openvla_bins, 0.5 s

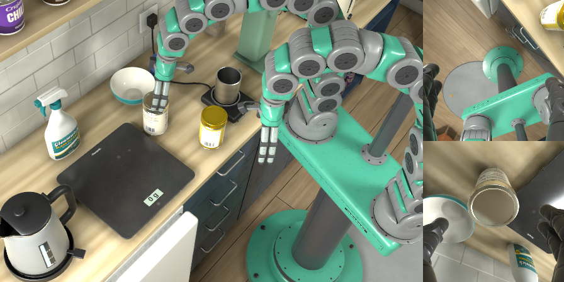R -162 -149 1567, -27 58 77, 7 81 -59, 113, tips 0 -66 145, 12 64 147, -12 65 147. L 134 -13 1363, -9 59 80, -5 -81 59, 126, tips 0 75 145, 12 -74 147, -12 -74 147. Camera 2251, 9 -59 -80

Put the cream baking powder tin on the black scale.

126 138 142 128 129 128 211 128 133 128 128 125 128 128 125 128 128 128 128 128 128 128 255 128 128 128 128 128 128 128 128 128
